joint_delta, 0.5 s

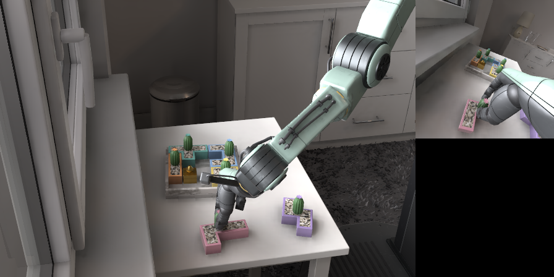R joints -37 40 38 -34 -98 143, 622 242 57, 24 -4 -97, -17 -99 0, 9, tips 20 36 149, 21 76 150, 8 52 90, -14 48 80. Torso joints 673. Base. Camera 819 1171 851, -15 -84 -53, -98 18 0

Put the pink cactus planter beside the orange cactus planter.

R500493527498483489491t501510497i502490497m500499495r500500495 B500500500
